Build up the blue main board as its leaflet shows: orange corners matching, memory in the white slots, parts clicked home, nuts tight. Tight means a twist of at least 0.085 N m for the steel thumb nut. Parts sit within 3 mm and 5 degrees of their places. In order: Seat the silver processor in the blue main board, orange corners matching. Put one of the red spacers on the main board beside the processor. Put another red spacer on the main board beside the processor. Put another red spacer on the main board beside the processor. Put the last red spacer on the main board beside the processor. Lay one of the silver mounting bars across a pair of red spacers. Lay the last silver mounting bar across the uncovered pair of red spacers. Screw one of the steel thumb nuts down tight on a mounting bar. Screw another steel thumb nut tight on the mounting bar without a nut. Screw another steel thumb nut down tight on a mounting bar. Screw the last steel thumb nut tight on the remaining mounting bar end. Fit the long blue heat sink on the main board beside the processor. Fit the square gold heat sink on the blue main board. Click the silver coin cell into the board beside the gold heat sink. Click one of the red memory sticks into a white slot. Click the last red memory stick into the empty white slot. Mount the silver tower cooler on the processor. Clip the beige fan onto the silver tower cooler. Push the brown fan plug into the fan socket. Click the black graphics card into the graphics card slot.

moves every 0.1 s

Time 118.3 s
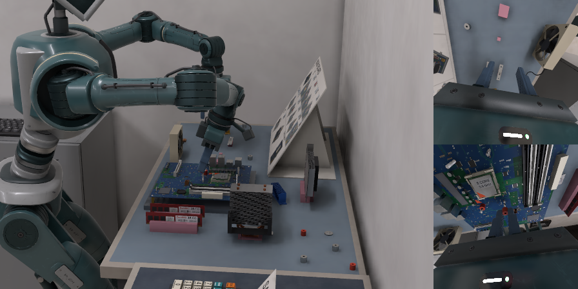C520 R489662655465594504490500401011e489589583 L495650733500600501400500509048e442589785

R501505500
R500503500
R499502500499500500500
hold
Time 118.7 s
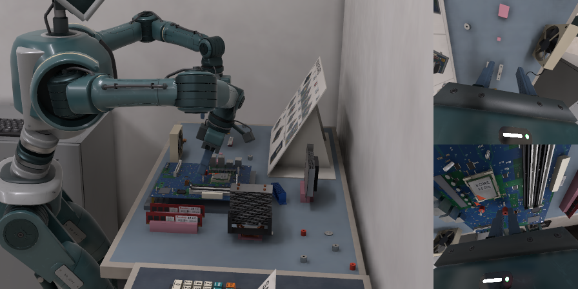C520 R489664655465594503490500401011e489589583 L495650733500600501400500509048e442589785

R500500500
R500501500
R500506500
R500511500
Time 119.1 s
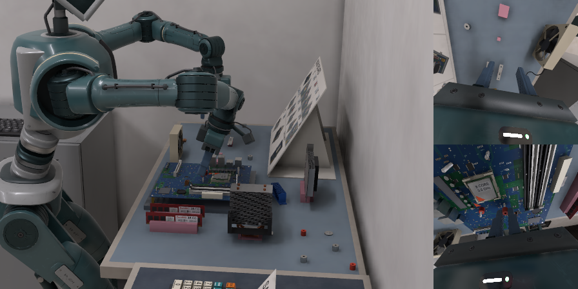C520 R489665654465594503490499401011e489590584 L495650733500600501400500509048e442589785

R500512500
R500509500
R500506500
hold
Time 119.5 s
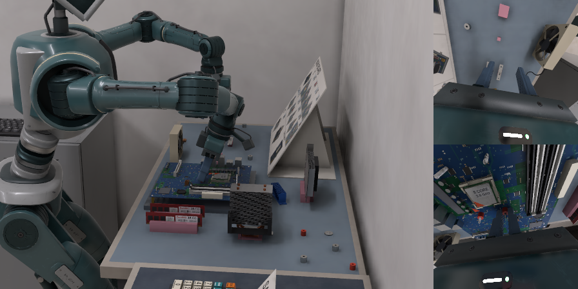C520 R489669654465594503490499401011e490592584 L495650733500600501400500509048e442589785

hold
hold
R500499500500500500516
hold
hold
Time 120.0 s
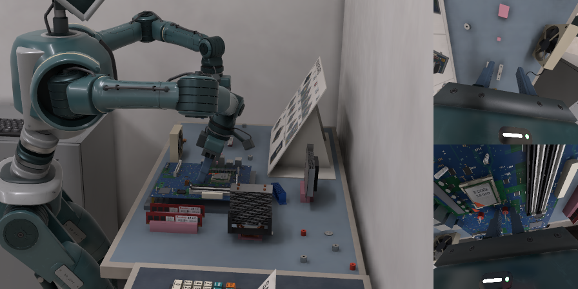C520 R489669655465594503490500401025e490592584 L495650733500600501400500509048e442589785

hold
hold
hold
R500496500
R500490500
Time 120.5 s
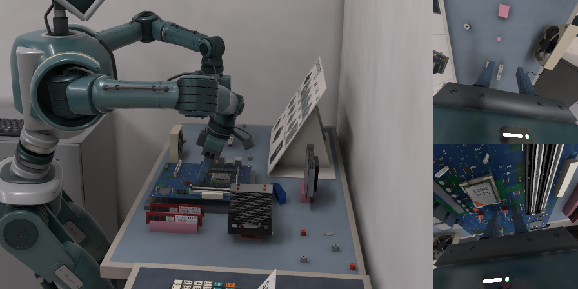C520 R489667654465594503490500401027e489592584 L495650733500600501400500509048e442589785

R507484497500501499500
R520483490500504498500
R533484484500506496500e494489489
R541487479499507495500
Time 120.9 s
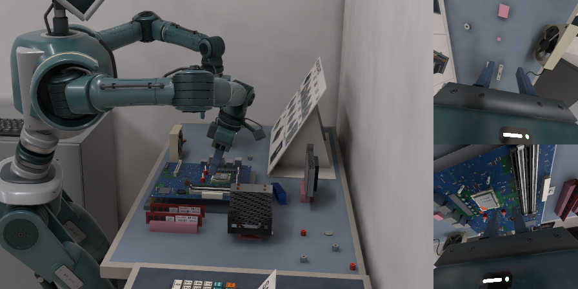C520 R499661650470595505483500401027e488588581 L496650733500600501400500509048e442589785

R545489475499508494500
R545492472499509494500
R545493469498510494500
R543496467498510494500
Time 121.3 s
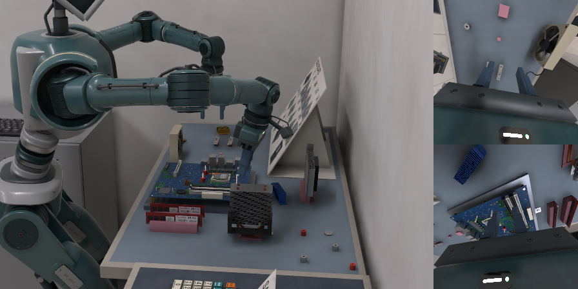C520 R518657638479597507470500405027e485587576 L495650733500600501400500509048e442589785

R540499464497509494500
R538502461497509494500e495499492
R536504458497510493500e495500491
R533506457497510493500e495501491
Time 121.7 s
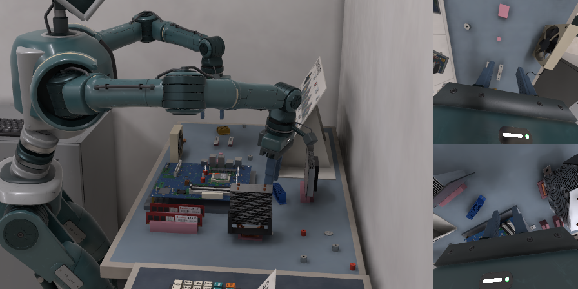C520 R534658621488599505457500410027e483587573 L495650733500600501400500509048e442589785

R530510455497509494500
R527512454497509495500
R523513455497508495500
R520513457497508495500
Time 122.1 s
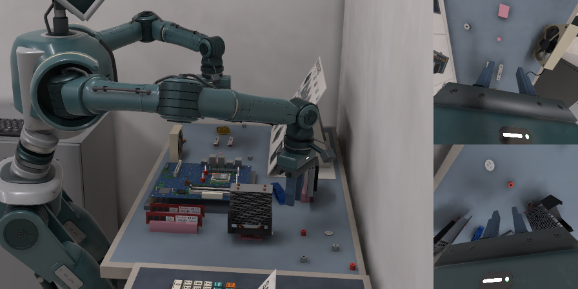C520 R545663601496600502446500416027e482590569 L495650733500600501400500509048e442589785

R515513467497506496500
R510512479498504497500
R505509490
R502504496
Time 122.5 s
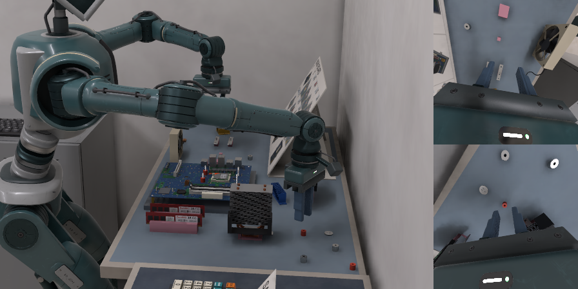C520 R549668593499600500442500419027e481593568 L495650733500600501400500509048e442589785

hold
R500500500
hold
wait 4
R501507501
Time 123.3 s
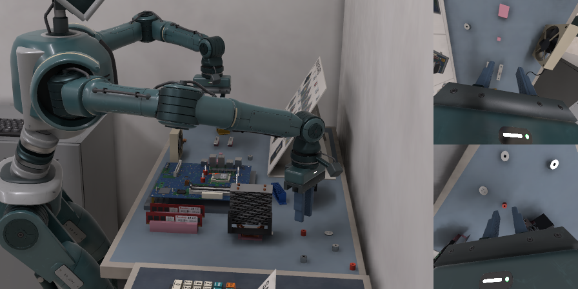C520 R549668593500600500442500419027e481593568 L495650733500600501400500509048e442589785

R502514501
R501519501
R501519500
R500516500
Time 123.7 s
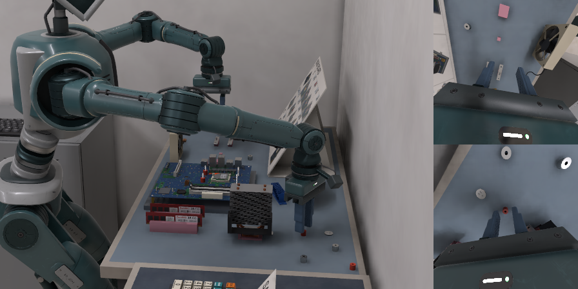C520 R549676593499600500442500419027e482596569 L495650733500600501400500509048e442589785

R500510500
R500505501
hold
R500500500
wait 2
